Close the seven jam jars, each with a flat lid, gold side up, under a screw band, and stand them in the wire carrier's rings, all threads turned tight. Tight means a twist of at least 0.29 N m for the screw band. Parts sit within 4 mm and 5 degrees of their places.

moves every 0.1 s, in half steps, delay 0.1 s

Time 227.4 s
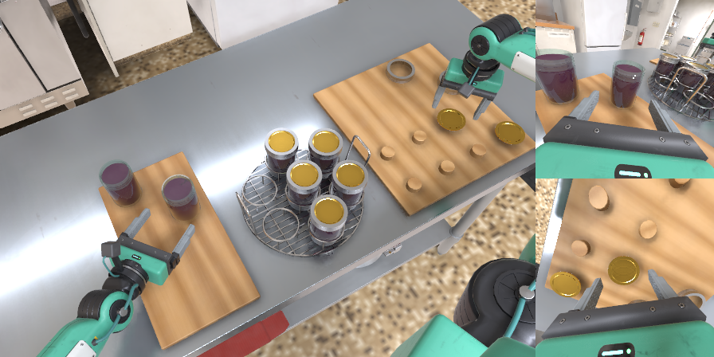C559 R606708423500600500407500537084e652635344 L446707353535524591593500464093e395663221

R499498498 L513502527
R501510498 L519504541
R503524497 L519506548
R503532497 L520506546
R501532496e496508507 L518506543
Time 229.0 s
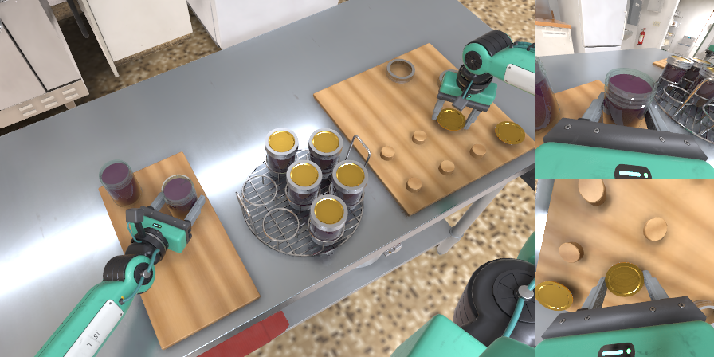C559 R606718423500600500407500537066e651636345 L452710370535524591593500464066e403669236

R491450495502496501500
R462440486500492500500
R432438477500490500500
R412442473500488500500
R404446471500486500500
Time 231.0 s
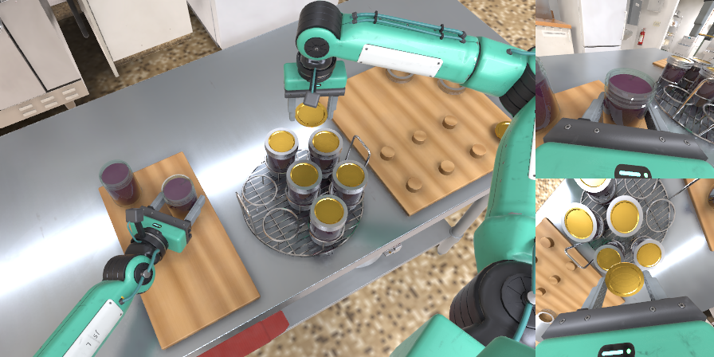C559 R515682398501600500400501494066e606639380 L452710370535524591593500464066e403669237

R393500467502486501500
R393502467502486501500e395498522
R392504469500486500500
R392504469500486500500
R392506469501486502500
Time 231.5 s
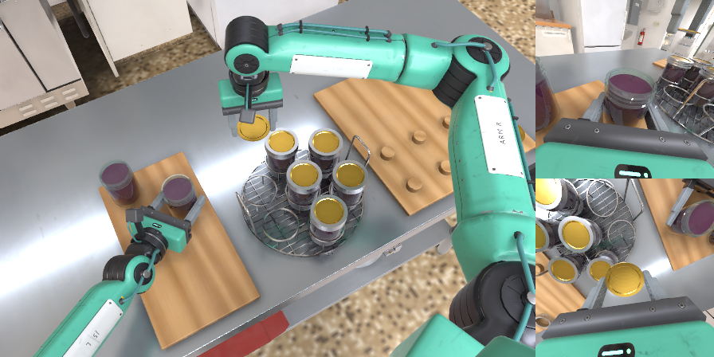C559 R486683390501600500402501481066e578639387 L452710370535524591593500464066e403669237

R394508470501486502500
R395510468500486500500e392500490
R397512469502488501500e394496484
R402510470501490502500
R423508477501492502500
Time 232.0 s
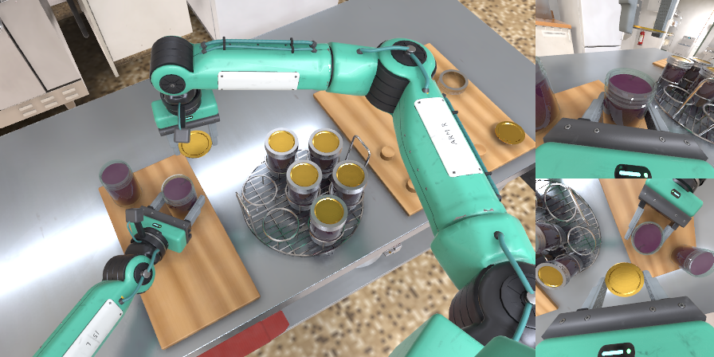C559 R457686382501600500405501469066e550639385 L452710371535524591593500464066e403668237

R446506484
R473502492
hold
L503496497
hold
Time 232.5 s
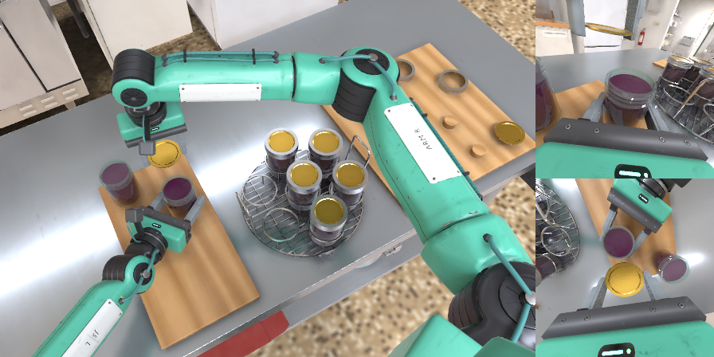C559 R444688379500600500406500465066e538640382 L452710371535524591593500464066e403668237

R501498496
hold
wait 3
R507502483
R514506467
R518510453
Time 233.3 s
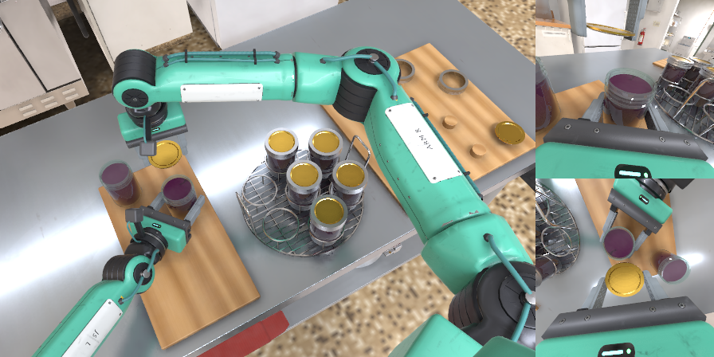C559 R445688377500600500406500465066e539640382 L452710371535524591593500464066e403668237

R520516448
R519526451
R515532463
R509530478
R504524487
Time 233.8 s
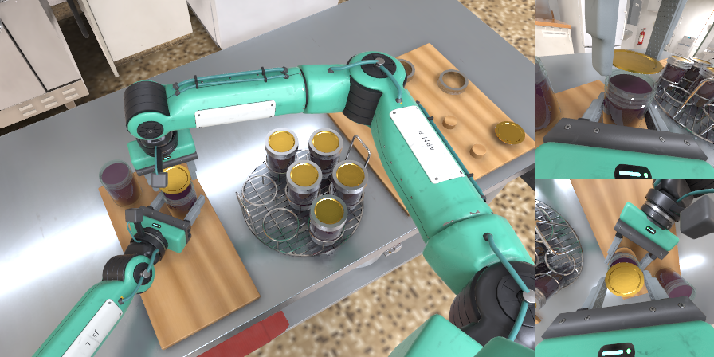C559 R450694366500600500406500465066e542644383 L452710371535524591593500464066e403668237

R502514494
R501512496501498498519
hold
R501512496
hold
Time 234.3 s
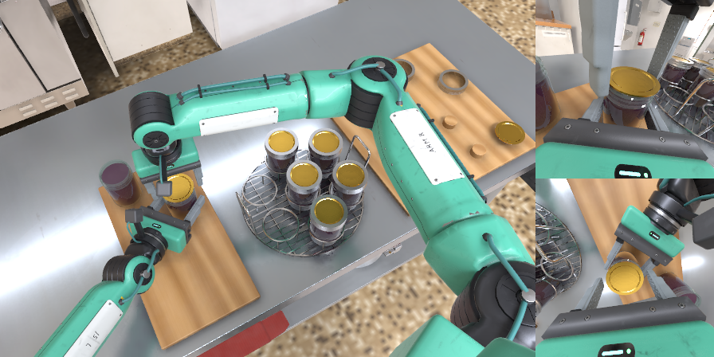C559 R450698365499600500406499465085e542646383 L452710370535524591593500464066e403669237

R502494499
R501474498500496500500e492480500
R506456502500492500500e498472501
R530452519500484500500
R559462539500474500500
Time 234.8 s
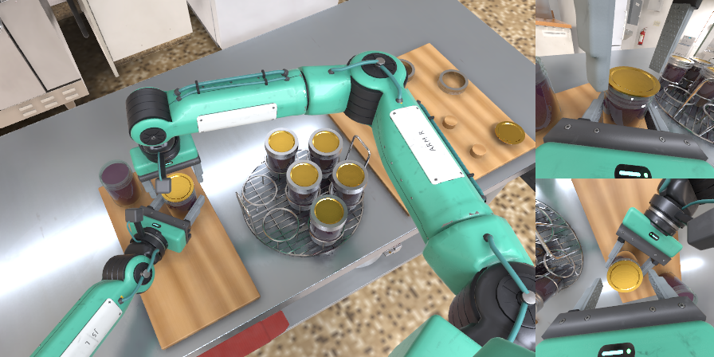C559 R450694365500600500408500462085e543643383 L452710371535524591593500464066e403667237

R578474553500468500500
R584484559500464500500
R584490561500462500500
R584490561500462500500e578492505
R583492559501462498500
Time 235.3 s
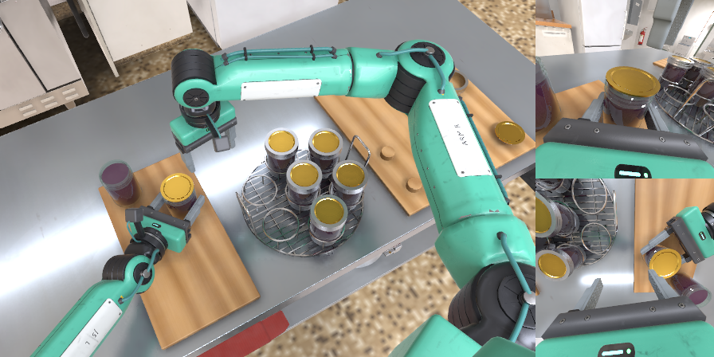C559 R470688380499600500423500436085e563641387 L452710371535524590593500464066e403667237

R583492557500462500500
R583494559500462500500
R583492559500462500500
R583494559502462499500
R583494559502462499500e564492488
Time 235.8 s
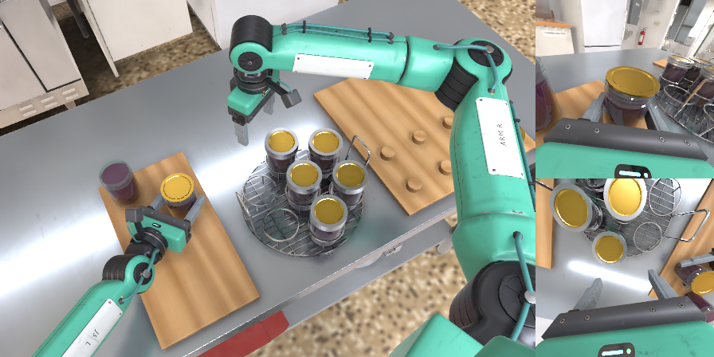C559 R492686397500600499451499413085e585640386 L452710371535524590593500464066e403668237

R583494559500462500500
R584494561500462500500
R583498559500462500500
R583498559502460501500
R584498559502462499500
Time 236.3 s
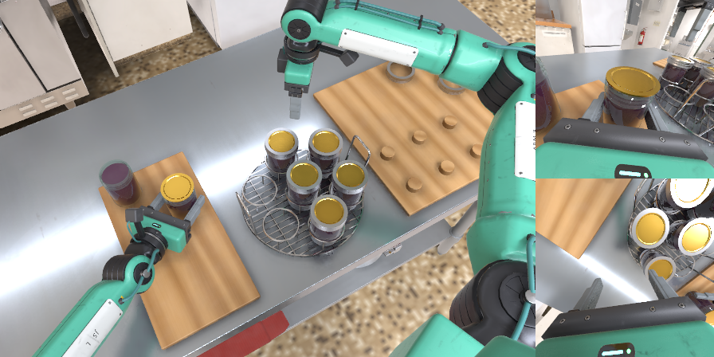C559 R515686414500600499484499401085e602640382 L452710371535524590593500464066e403668237

R583498559502462499500
R583500559502462501500
R584506561502462501500
R582512561500462500500
R581516558500460500500e517498493
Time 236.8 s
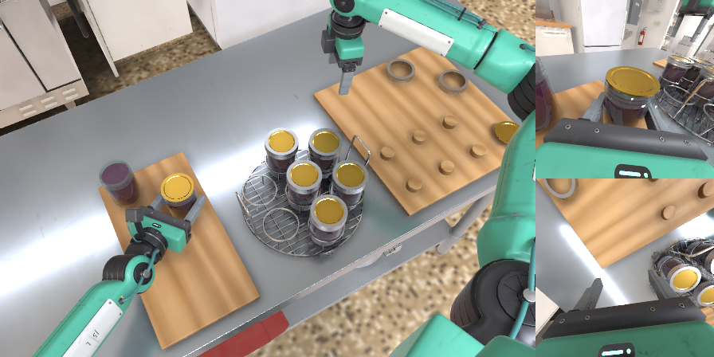C559 R537687432500600500520500402085e614640377 L452710370535524590593500464066e403668237

R579522556502462499500e514496496
R581526558504462499500
R577532557502462501500
R577538555502462501500
R572544553502462501500
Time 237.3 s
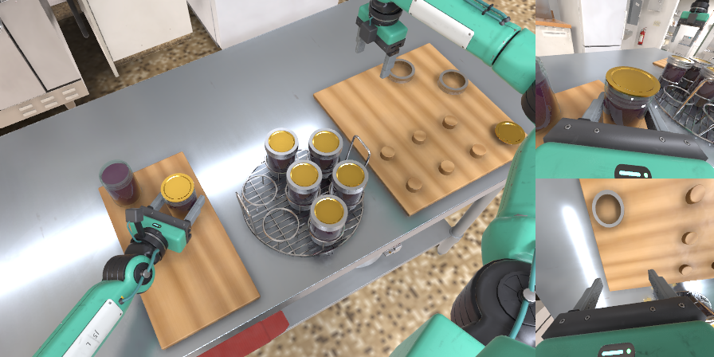C559 R559694448500600499554499416085e618640375 L452710370535524590593500464066e403668237

R570546551502462499500
R567548548502466499500
R561546546502470501500
R548536535502478501500
R533524523502488499500
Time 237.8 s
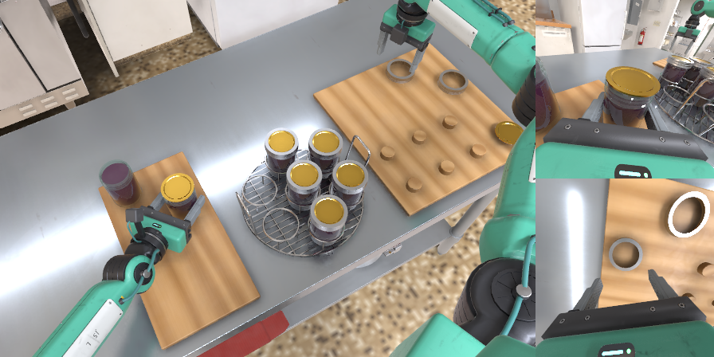C559 R578707463500600499578500438085e614643377 L452710370535524590593500464066e403668237

R516510509502494499500
hold
hold
hold
hold
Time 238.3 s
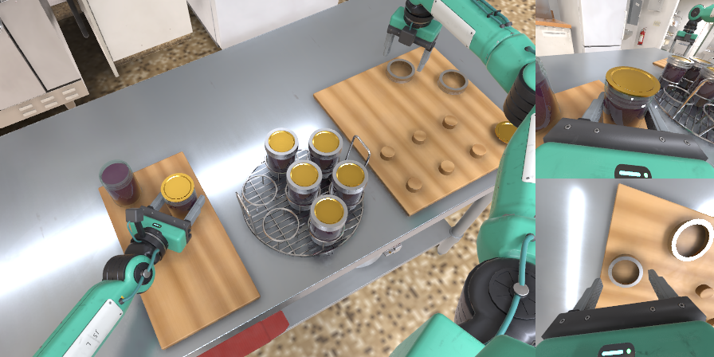C559 R583711466500600500582500443085e612644377 L452710371535524590593500464066e403669237

hold
R499496498
hold
R499496498
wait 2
R500510494
R502524494
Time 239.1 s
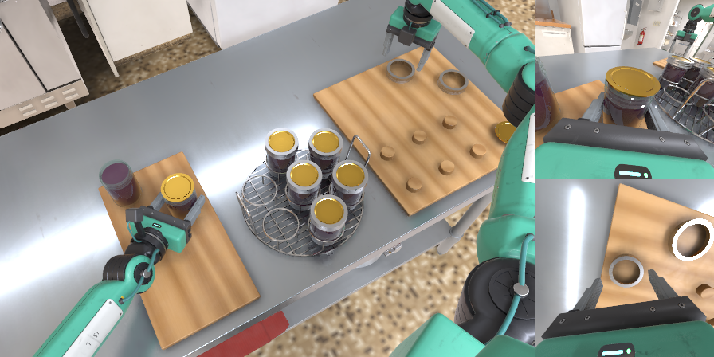C559 R582710466500600500582500443085e612644378 L452710371535524590593500464066e403669237

R502532494
R502534494
R501528496e486504506
R501518496
R499506498
